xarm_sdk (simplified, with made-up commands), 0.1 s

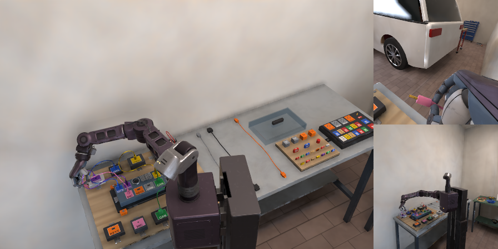R 493 -307 159, -30 45 -84, 83 55 0, 0, tips 13 30 91, 16 43 91, 5 38 53, -9 35 47, -18 35 43. Base. Camera 61 678 1311, -2 -76 -65, -100 8 -6
arm.set_servo_cartesian([493.1, -306.8, 158.7, 180.0, -32.9, 123.6])
arm.set_gripper_position(0)
arm.move_thumb(13.0, 30.4, 90.5)
arm.move_index(16.3, 43.2, 91.2)
arm.move_middle(5.5, 37.8, 52.7)
arm.move_ring(-8.7, 35.4, 47.1)
arm.move_little(-18.3, 35.2, 42.9)
base.move(0.0, 0.0, 0.0)

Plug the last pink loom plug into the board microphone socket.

arm.set_servo_cartesian([493.0, -306.9, 169.8, 180.0, -33.1, 123.6])
arm.move_thumb(16.0, 43.3, 83.5)
arm.move_index(18.6, 32.3, 84.2)
arm.move_middle(5.5, 37.8, 52.6)
arm.move_ring(-8.9, 35.4, 46.8)
arm.move_little(-17.9, 35.3, 43.0)
